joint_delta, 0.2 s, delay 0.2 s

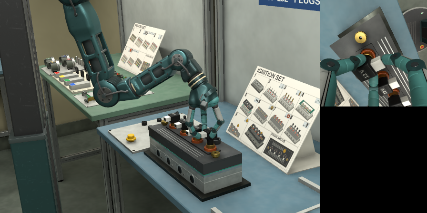R joints 25 7 114 -13 -82 -163, 426 -189 171, 2 -2 -100, -71 70 -2, 33, tips 0 -25 152, 21 12 152, -22 13 152. Torso joints 845. Base. Camera 64 -1447 715, 17 93 -33, 98 -20 -6

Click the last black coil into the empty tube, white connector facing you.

R500484467498549512485t500510496i488493495m512490494 B500500500
